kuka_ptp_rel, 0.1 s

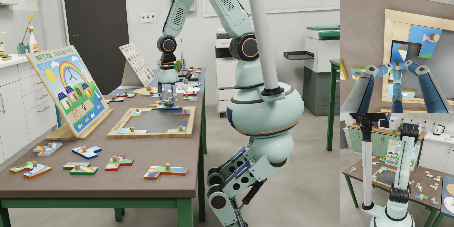R joints -16 11 134 -5 24 -47, 303 95 43, 1 2 -100, 39 92 2, 7, tips 0 -11 146, 11 6 147, -9 5 147. Torso joints 195. Base. Camera 142 1630 402, 10 -96 -26, -99 -9 -6

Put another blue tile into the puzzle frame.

PTP_REL {A1 0.12, A2 0.36, A3 -0.01, A4 0.42, A5 -0.29, A6 -0.44}
GRIP(0.0)
